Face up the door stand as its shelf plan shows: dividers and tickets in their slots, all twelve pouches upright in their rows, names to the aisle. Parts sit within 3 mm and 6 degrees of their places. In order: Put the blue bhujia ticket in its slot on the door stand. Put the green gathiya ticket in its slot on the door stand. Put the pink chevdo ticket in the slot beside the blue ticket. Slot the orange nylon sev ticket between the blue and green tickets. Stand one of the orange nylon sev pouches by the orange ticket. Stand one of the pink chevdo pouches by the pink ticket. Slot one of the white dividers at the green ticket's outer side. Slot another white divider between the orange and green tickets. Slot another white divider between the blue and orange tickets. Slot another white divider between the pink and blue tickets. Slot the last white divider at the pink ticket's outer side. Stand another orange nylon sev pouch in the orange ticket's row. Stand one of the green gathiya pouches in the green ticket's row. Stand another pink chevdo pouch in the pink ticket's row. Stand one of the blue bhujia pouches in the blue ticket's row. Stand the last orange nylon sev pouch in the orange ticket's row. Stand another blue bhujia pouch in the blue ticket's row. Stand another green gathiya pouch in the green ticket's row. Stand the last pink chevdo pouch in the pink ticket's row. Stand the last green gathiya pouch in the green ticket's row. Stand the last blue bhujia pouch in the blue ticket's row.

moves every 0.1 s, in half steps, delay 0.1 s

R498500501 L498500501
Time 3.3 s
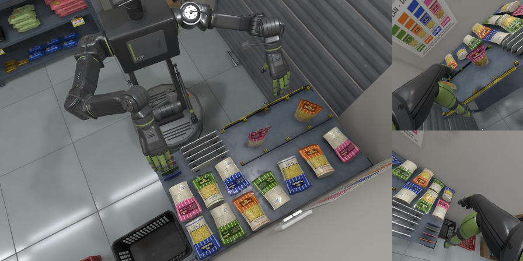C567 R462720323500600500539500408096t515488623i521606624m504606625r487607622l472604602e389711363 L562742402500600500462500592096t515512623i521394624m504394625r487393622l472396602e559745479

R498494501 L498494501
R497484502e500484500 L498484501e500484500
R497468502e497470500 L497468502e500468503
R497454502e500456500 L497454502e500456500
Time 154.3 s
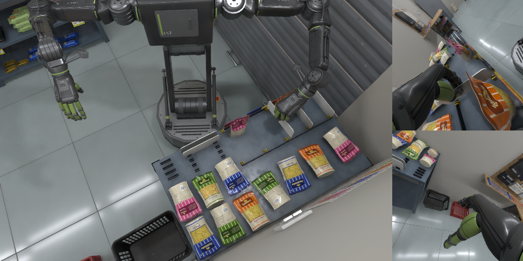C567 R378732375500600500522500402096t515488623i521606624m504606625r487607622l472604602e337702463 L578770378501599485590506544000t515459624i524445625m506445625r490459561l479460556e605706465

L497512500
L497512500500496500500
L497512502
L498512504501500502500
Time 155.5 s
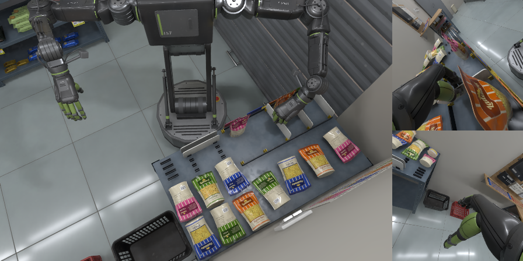C567 R378732375500600500522500402096t515488623i521606624m504606625r487607622l472604602e337702463 L577778378497600492589506544000t516460625i524445625m506445625r490459561l479460555e604708460

hold
L498498501
hold
hold
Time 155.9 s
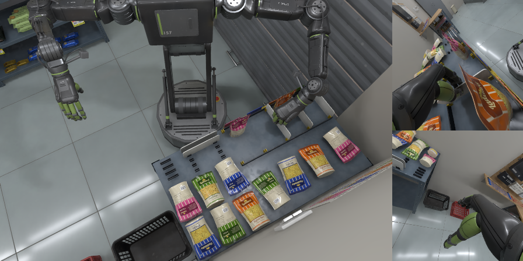C567 R378732375500600500522500402096t515488623i521606624m504606625r487607622l472604602e337701463 L577778377497600493589506544000t516460625i524445625m506445625r490459561l479460555e604708459

hold
L501506502
L501514502
L500516500
L500514500
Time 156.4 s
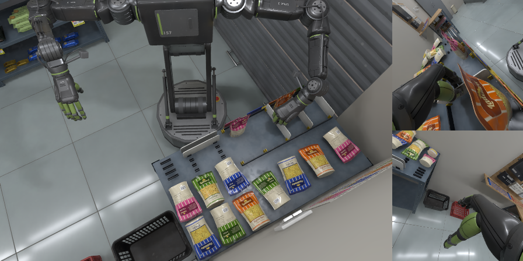C567 R378732375500600500522500402096t515488623i521606624m504606625r487607622l472604602e337701463 L577779378497600493589506544000t516460625i524445625m506445625r490459561l479460555e604708459

L500508500
hold
L501504502
Lt501495499i499503499m500502500
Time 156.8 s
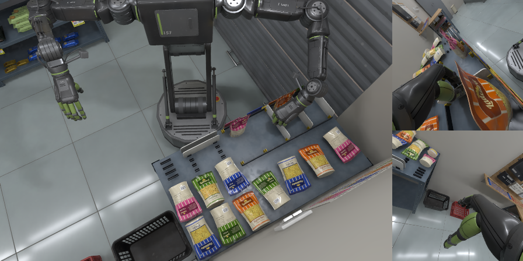C567 R378732375500600500522500402096t515488623i521606624m504606625r487607622l472604602e337701463 L577781377497600493589506544000t516460625i524445625m506445624r490459561l479460555e604709458

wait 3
Lt501496499i499502499m500501499
Lt500499500i500501500m500501500
Lt500501500i500499500m500499500
Lt500503500i500497500m500497500
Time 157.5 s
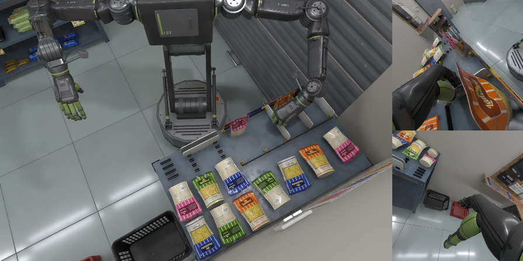C567 R378732375500600500522500402096t515488623i521606624m504606625r487607622l472604602e337701463 L577781377497600493589506544000t516460625i524445625m507445625r490459561l479460555e604709458

Lt500505500i500495500m500495500
Lt500507499i500494500m500494500r500500502l500500502
Lt500505499i500497500m500497500
Lt500502500r500500502
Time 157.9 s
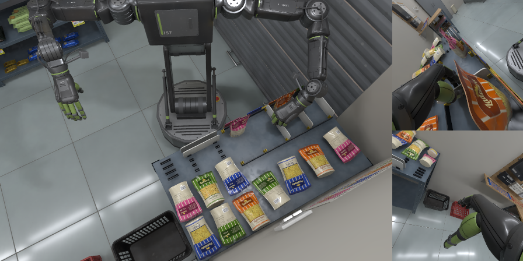C567 R378732375500600500522500402096t515488623i521606624m504606625r487607622l472604602e337701463 L578781377497600493589506544010t516465625i524440625m507440625r490459561l479460555e604709458

L500496500r500500502l500500502
L500480500r500500502
L498460501r500500502
L489440498500494500500l500500501
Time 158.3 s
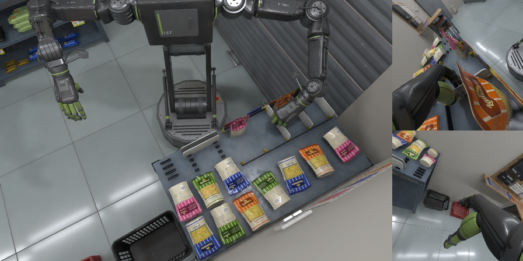C567 R378732375500600500522500402096t515488623i521606624m504606625r487607622l472604602e337701463 L578779377497600493589506544014t516467625i524439625m507439625r490459564l478460558e604709459

L478428493500488500500r500501501
L462428487500480500500r500501501
L447436483501472502500l501501501
L439446482501468502500
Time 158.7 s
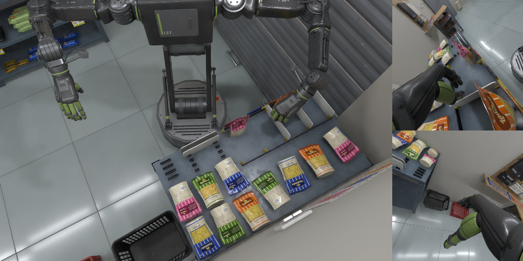C567 R378732375500600500522500402096t515488623i521606624m504606625r487607622l472604602e337701463 L573765376498600493585506552013t516467625i524439625m507439625r490460566l478460559e605706462

L439458482502468499500
L437466480500466500500
L440470481501466502500
L441474482501468502500
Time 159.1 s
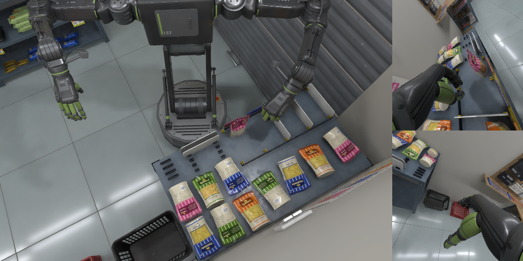C567 R378732375500600500522500402096t515488623i521606624m504606625r487607622l472604602e337701463 L560755371500600493570505571013t516467625i524439625m507439625r490460566l479461560e604705461

L443478481501470502500
L440482481501468502500
L439484482501466502500e489500446
L435486480501464502500e483502437
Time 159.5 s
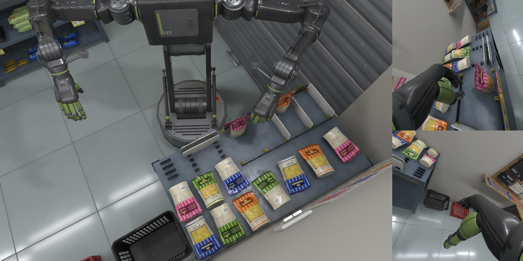C567 R378732375500600500522500402096t515488623i521606624m504606625r487607622l472604602e337701463 L547750367500600495552504585013t516467625i524439625m507439625r490460566l479461560e603707453

L431486478501462502500
L424492475501460502500
L418494474500456500500
L410500472501450502500
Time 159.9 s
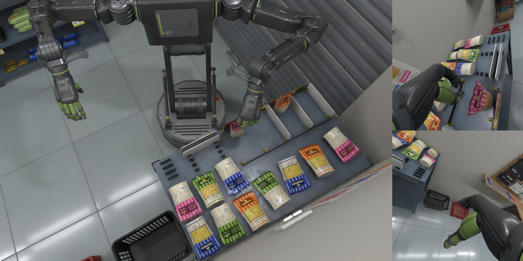C567 R378732375500600500522500402096t515488623i521606624m504606625r487607622l472604602e337702463 L532748362501600496527504596013t516467625i524439625m507439625r490460566l479461560e598708436

L401508469501446502500
L397522467501444502500e389514380
L396536466500444503500e374518393
L406558470498448501500e377532418
